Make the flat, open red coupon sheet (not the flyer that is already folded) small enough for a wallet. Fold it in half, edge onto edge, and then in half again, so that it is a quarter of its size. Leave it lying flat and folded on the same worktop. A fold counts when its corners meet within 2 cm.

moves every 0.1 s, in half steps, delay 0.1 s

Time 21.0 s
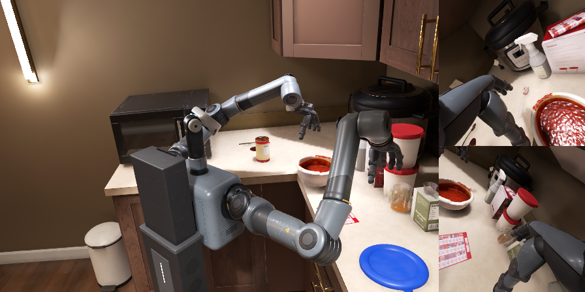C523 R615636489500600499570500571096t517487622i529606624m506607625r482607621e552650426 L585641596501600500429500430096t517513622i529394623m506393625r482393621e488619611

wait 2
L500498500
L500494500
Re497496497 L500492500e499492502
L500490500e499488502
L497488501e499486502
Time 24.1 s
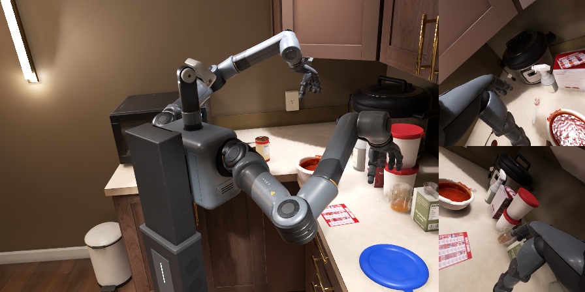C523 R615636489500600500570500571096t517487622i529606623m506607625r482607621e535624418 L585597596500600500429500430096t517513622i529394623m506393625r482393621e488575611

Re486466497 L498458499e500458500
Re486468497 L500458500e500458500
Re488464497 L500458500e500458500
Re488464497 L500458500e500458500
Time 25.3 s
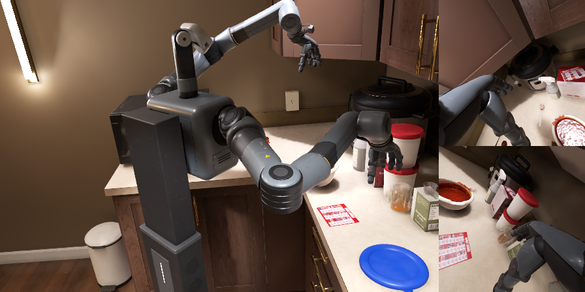C523 R615636489500600500570500571096t517487622i529606623m506607625r482607621e528600416 L585570596500600500429500430096t517513622i529394623m506393625r482393621e488548611

Re496462500 L500460500e499458502
Re496462500 L499462502e499458502
Re496462500 L499464502e499460502
Re497464501 L500464500e499462502
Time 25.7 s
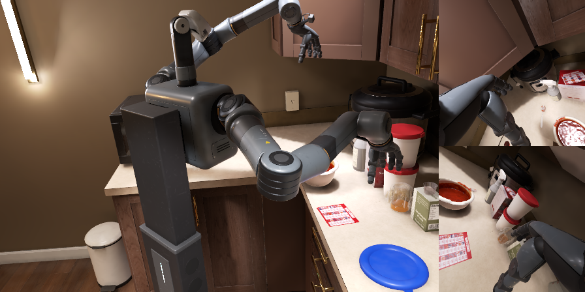C523 R615636489500600500570500571096t517487622i529606623m506607625r482607621e527592416 L585560596501600500429500430096t517513622i529394623m506393625r482393621e488538611

R497498501e497466501 L500466500e499464502
Re499470502 L500468500e499466502
Re499474502 L499470502e499470502
Re500476500 L498472499e500472500
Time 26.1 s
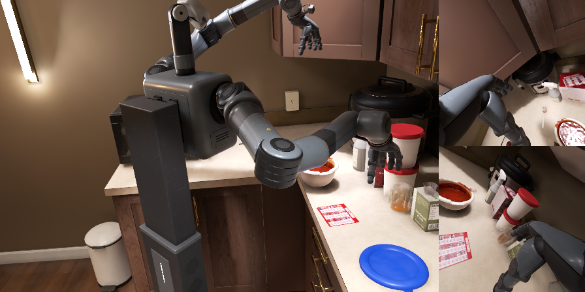C523 R614636489500600500570500571096t517487622i529606623m506607625r482607621e527584416 L585553596501600500429500430096t517513622i529394623m506393625r482393621e488530611

Re500480500 L498474499e500474500
Re502482501 L500474500e500476500
Re502482501 L500476500e500478500
Re502484501 L500480500e500480500
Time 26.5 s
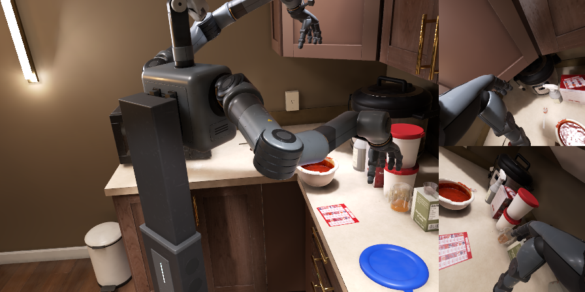C523 R614636489500600500570500571096t517487622i529606623m506607625r482607621e527580417 L585547596501600500429500430096t517513622i529394623m506393625r482393621e488524611

L500482500e500482500
L500484500e500486500
L498486499e500488500
L497490501e497490501
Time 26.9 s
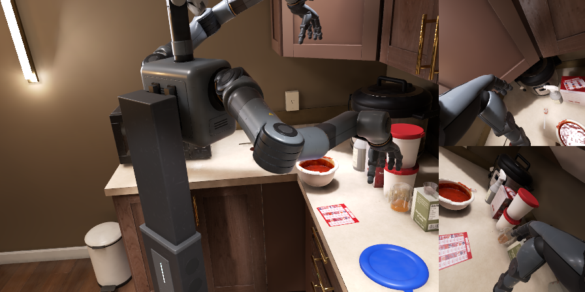C523 R615636489500600500570500571096t517487622i529606623m506607625r482607621e527577417 L585543596501600500429500430096t517513622i529394623m506393625r482393621e488521611

L499492502e500492500
L500492500e501494498
hold
hold
